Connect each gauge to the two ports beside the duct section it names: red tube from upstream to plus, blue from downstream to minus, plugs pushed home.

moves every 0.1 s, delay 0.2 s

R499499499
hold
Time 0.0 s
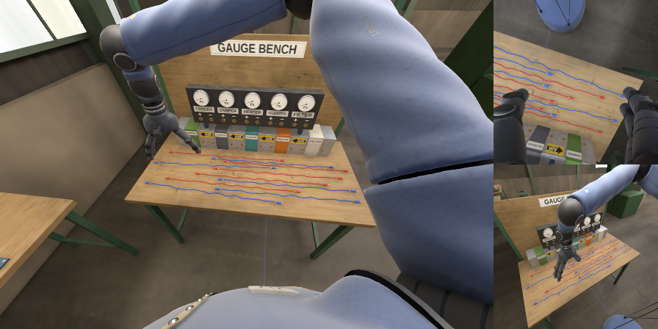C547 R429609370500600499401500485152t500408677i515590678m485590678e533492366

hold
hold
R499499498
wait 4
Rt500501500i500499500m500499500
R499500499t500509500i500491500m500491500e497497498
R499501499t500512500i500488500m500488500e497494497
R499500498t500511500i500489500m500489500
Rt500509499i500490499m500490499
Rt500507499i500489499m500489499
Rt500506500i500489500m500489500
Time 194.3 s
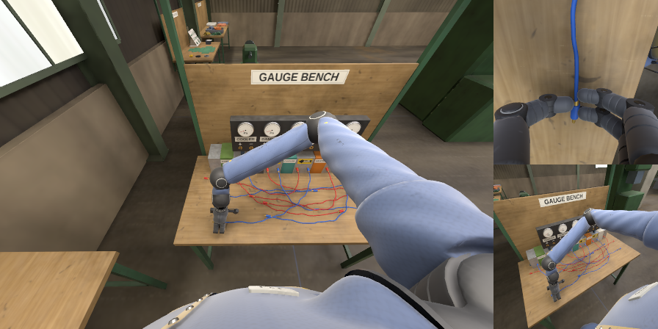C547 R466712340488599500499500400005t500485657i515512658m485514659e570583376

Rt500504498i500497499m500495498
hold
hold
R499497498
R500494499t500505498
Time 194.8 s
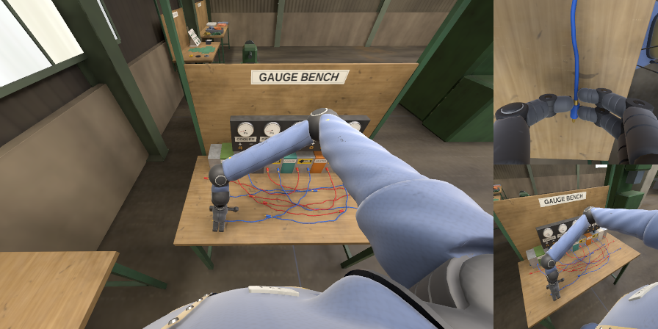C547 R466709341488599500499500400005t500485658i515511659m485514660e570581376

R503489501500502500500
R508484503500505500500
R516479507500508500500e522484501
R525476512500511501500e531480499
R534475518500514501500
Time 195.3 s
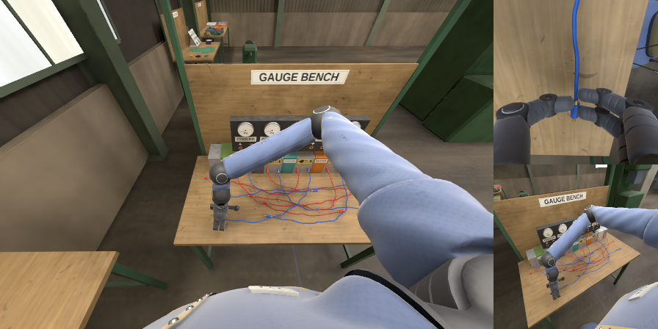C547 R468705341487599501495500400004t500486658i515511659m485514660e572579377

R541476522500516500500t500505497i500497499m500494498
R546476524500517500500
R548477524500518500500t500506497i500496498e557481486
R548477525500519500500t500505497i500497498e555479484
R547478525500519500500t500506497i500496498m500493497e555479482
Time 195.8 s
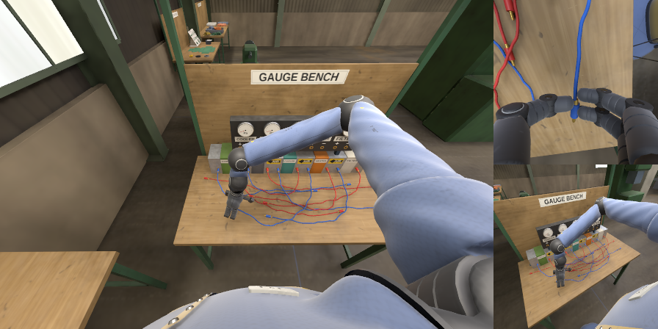C547 R490691353487599505466500406004t500486658i515511660m485514660e602566372

R548478526501518500500i500497498m500494497
R548477525501518500500t500505497
R548477525500518500500t500506497i500496498m500493497
R549478525500519500500t500505497i500497498m500494497e547482473
R548477525501519500500e544483472
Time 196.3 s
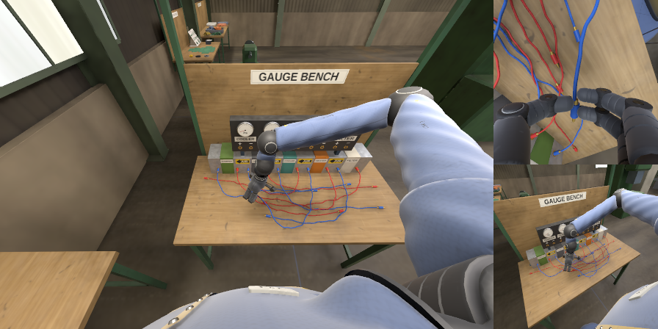C547 R513680366488599510438500422004t500486659i515511659m485513661e624557364

R548477525501518500500t500506497e542484471
R548477525500518500500t500505497
R548478525500518500500
R547477525501518499500t500506497
R546479525501518499500e525489476
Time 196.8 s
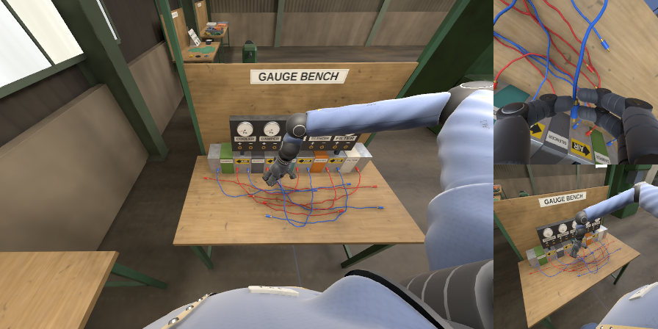C547 R540668381491599514415499448004t500486659i515511659m485513661e647548348

R543481526501517500500e521490478
R538484527501516500500t500505497e518494481
R532491527500514499500t500506497e508499491
R524494530500512499500
R517501529501510499500
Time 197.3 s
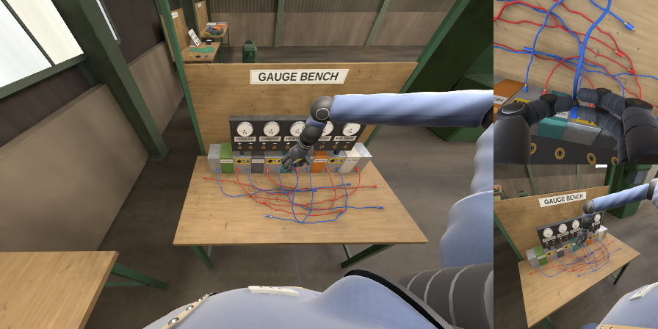C547 R564659396495598517402499478004t500486659i515511659m485513661e660544336

R512501526501508499500
R509502521501506500500
R506501516501504500500t500507496i500496498m500493497
R504501509501503500500t500505497i500497499m500494498
R501500504
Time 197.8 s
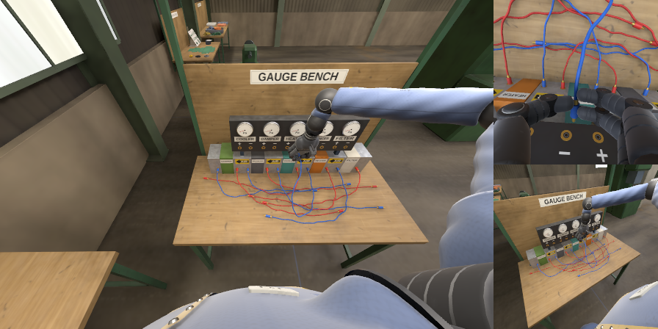C547 R575659412499599517400499496004t500486659i515511659m485513661e659544337

R500499501m500494497
hold
hold
hold
R499498501
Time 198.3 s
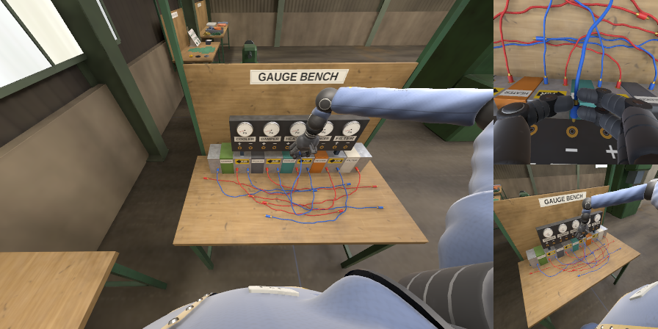C547 R576660414499598518400499498004t500486659i515511660m485513661e659545337

R500497504500499499500
R500497506
R499497507500499499500
R499497506500498500500e497497503
R500497505
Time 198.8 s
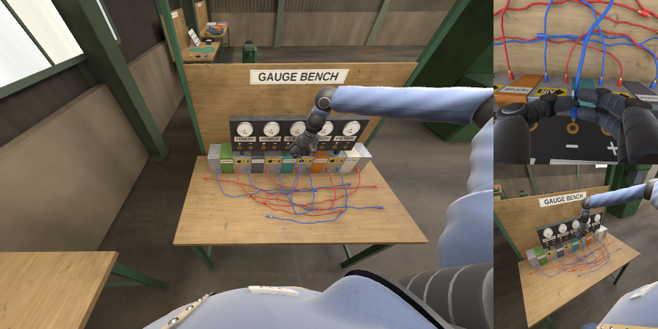C547 R576659417500598518400500497004t500486659i515511660m485513661e658544338

R500497505
R499498504500500499500
R498498504
R498498504
R499498503
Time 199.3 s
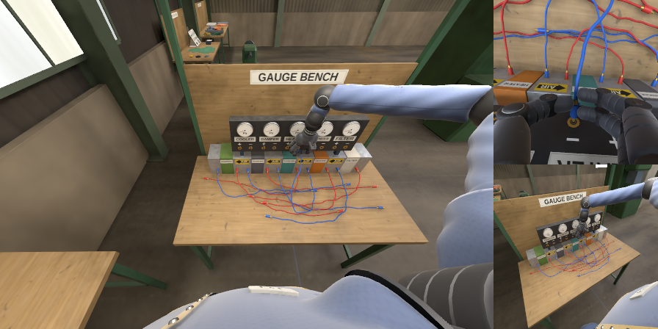C547 R576659420500598517400501496004t500486659i515511660m485513661e656543340

R499497502
R499497502t500507496i500496498m500493497
R499497502i500495497m500492496
Rt500509495i500494497m500491496
Rt500510494m500490495
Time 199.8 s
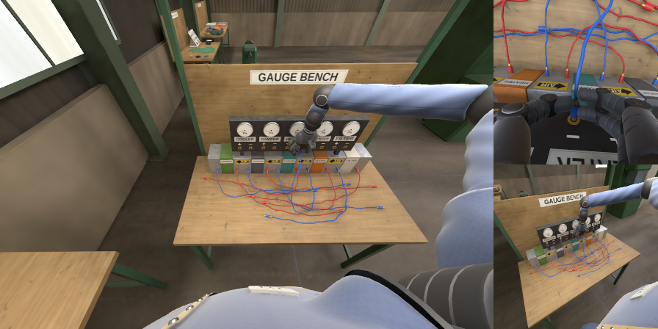C547 R576659422500598517400501496004t500486659i515511660m485513661e655543341

Rt500511494i500493497
Rt500511493i500493496m500489494
Rt500514492i500491495m500487493
R499498503t500520487i500486492m500482490
R498498505t500521486i500486491m500481489
R498498506t500521485i500486491m500480489
R498498506t500521485m500479488
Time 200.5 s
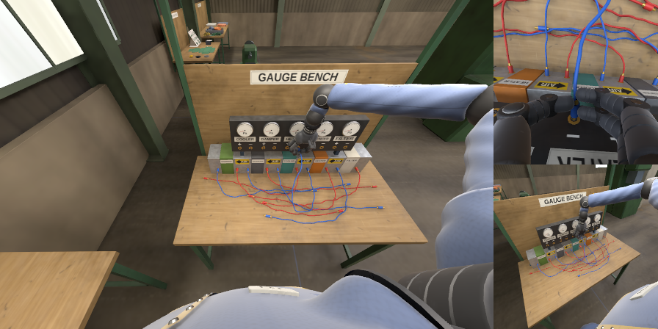C547 R576659422500598517400501496002t500486659i515508659m485514661e655544341

R498498507
R498498508
R498498510
R498498510
R498497510
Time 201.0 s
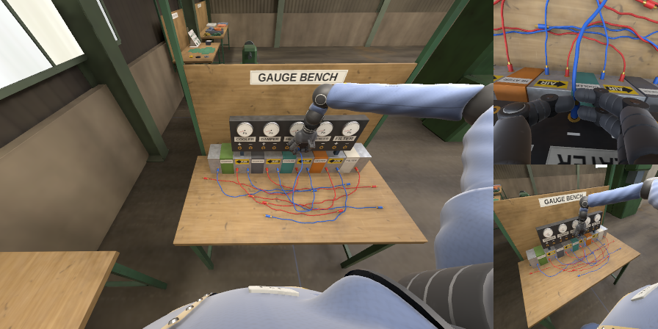C547 R576659424500599517400501496001t500487659i515508659m485514661e654544343

hold
hold
hold
R498498504
R498498502
R499498500t500514490i500493495m500486492
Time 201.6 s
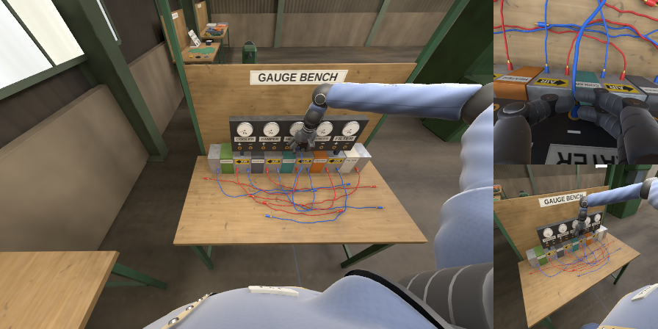C547 R576659425500598517400501495001t500487659i515507659m485514661e654544343

R499498499t500501497i500505499m500498497
Rt500491501i500513501m500507499
R499498499t500489501i500514501m500508499
R499497499t500489501i500512501m500509500
Rt500495500i500505501m500504501
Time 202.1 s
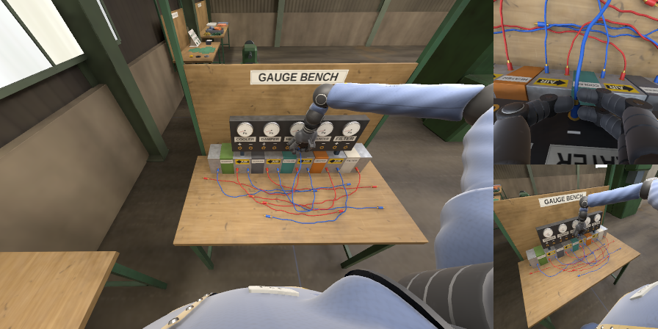C547 R576659424500598518400501496010t500483658i515515659m485516660e655544342

R499496497t500499499i500501500m500501500
R499494497t500501499
R499491497i500499500
R499488496t500501500i500499500
R499484491500499500500
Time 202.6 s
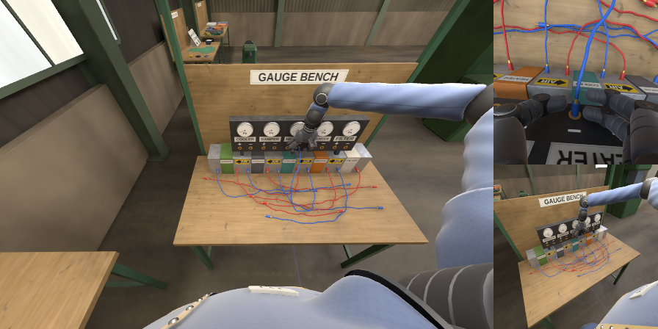C547 R576658424500598518400501496024t500476658i515523660m485522660e655543341

R499480484
R499479475500498500500e512491487
R497479468499496500500
R493481461499493500500
R488485457499489500500
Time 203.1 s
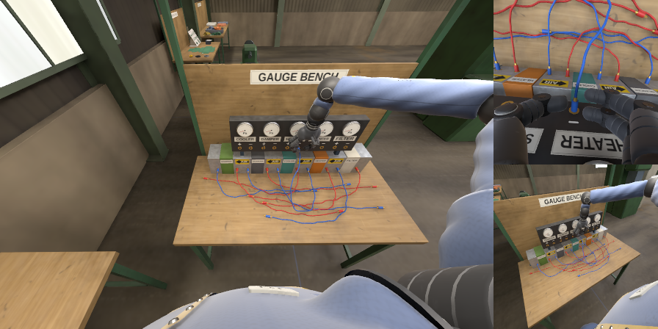C547 R576650417499598518400500494022t500477658i515522660m485522660e659540337

R480491455499485500500
R473496454498482499500e505498495
R469504455498479499500e499500501
R467512458498477499500e498505504
R469522461498477500500e494511507
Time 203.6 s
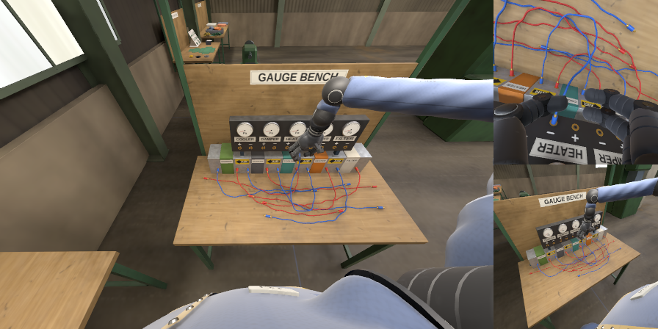C547 R569644395496599517404501472022t500477658i515522660m485522660e664538331

R472530465498477500500e494515508
R475536468499477500500e494519508
R476540469499477500500e492522510
R477541469499477499500e490523512
R476541469499477499500e488525513
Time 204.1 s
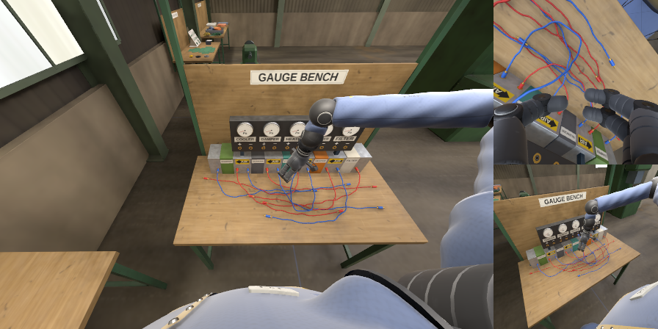C547 R552660374491599511428501431022t500477658i515522660m485522660e658546338

R476540470500477500500e488525511
R478540472500479500500e488524511
R482538476500482500500
R485536480499486500500
R489533485500490500500
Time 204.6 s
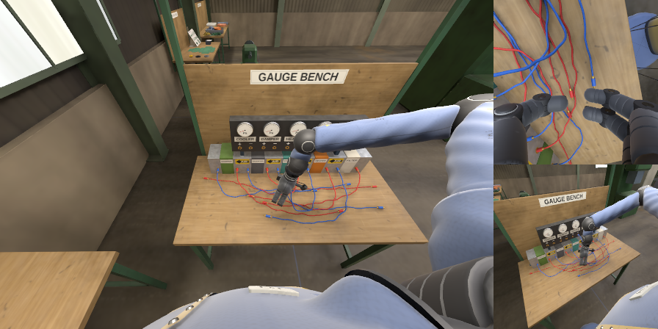C547 R541682358489599505462500407022t500477658i515522660m485522660e649558347

R492532490500494500500
R494531492500496500500e494518502
R495528493500496500500
R495524494500497500500
R496519494501498500500
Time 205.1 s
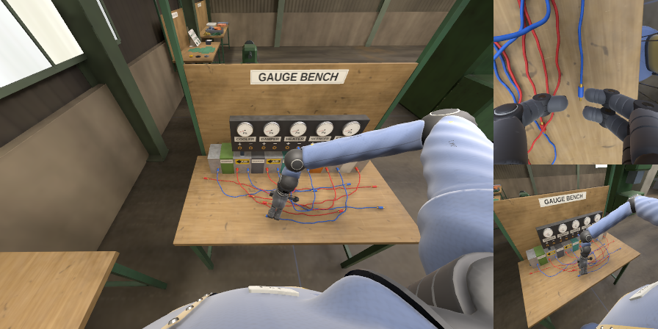C547 R536699352489599503476500403022t500477658i515522660m485522660e644568349

R497512496
R498506497500499500500
hold
hold
hold
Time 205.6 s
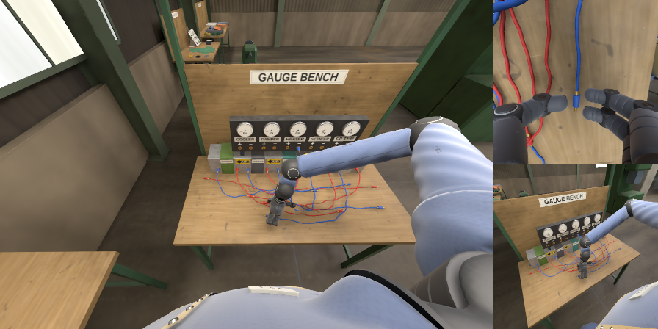C547 R535709350489599502480500402022t500477658i515522660m485522660e641574350

hold
R499501499
R499504498500501501500
R499508498
R499511498501501500500
R499512498501501500500
R499510499t500504500i500496500m500496500
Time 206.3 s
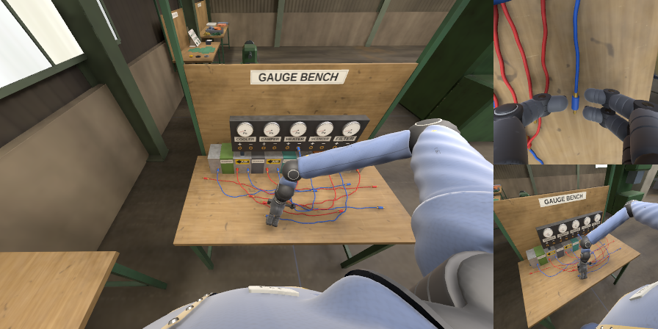C547 R535711350488599502479500402022t500477658i515522660m485522660e642576349

R499506499t500502499i500498499m500498499e501502499
R499504499t500502500i500497500m500497500
Rt500502499i500498500m500498499
Rt500506497i500496499m500495498
Rt500506497i500495499m500495498
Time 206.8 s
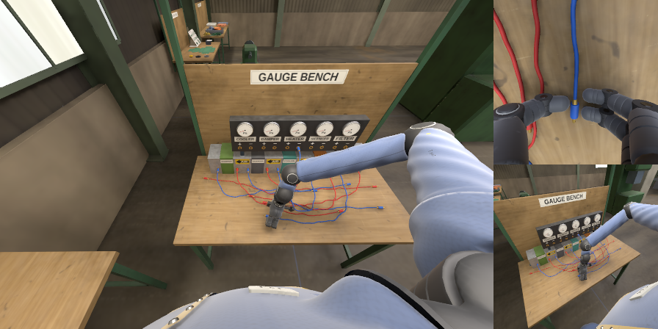C547 R535716350488599503478500402017t500479658i515519658m485519659e640578350

Rt500508496i500493498m500493497
Rt500507498i500494499m500494498
Rt500506498i500495499m500494498
R499497499t500507497i500495499m500494498
R499494499i500495499m500493498
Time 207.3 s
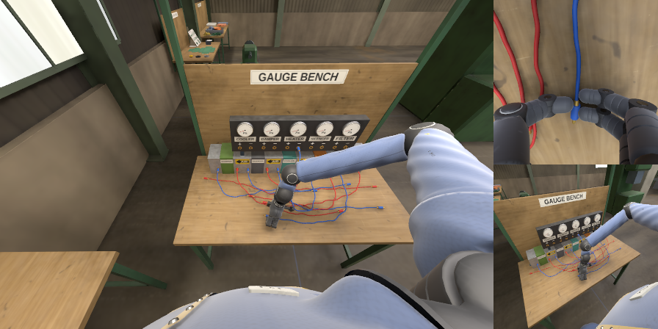C547 R535716350488599503478500402006t500485656i515513657m485515658e640578350

R499490499t500506497i500496499m500493498
R499486499t500503499i500498500m500495499
R499484498i500499501m500496500
R499484498t500503499
R499488499i500498500m500496499
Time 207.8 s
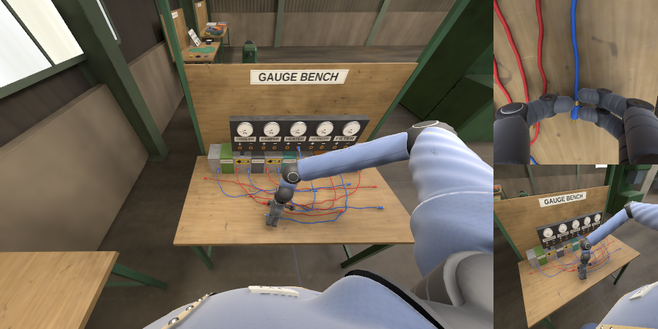C547 R535713350488599503478500402005t500486657i515512658m485514659e641577349

hold
Rt500504498i500497499
Rm500496498
hold
R499497499
